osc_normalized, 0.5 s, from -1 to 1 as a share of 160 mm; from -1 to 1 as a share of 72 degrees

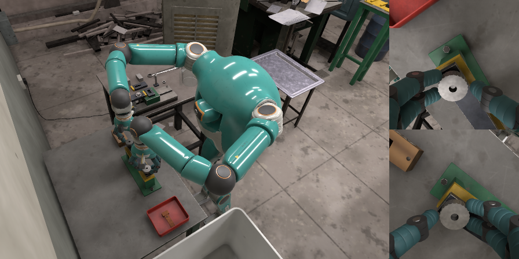R 471 -86 131, -1 0 -100, -64 77 0, 30, tips 0 -26 146, 12 21 147, -12 20 147. L 473 69 130, 0 0 -100, 82 -58 0, 31, tips 0 26 145, 12 -21 147, -12 -21 147. Base. Camera 700 645 1033, -41 -53 -74, -83 56 5

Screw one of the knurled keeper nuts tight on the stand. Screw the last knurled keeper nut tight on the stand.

[-0.005, -0.002, -0.001, 0.000, 0.001, -0.326, 0.89, 0.000, 0.161, -0.076, 0.000, -0.132, -0.054, 0.000, -0.133, -0.060, -0.005, -0.002, 0.003, 0.000, -0.001, -0.328, 0.90, 0.000, -0.162, -0.076, 0.000, 0.137, -0.060, 0.000, 0.136, -0.059, 0.000, 0.000, 0.000]
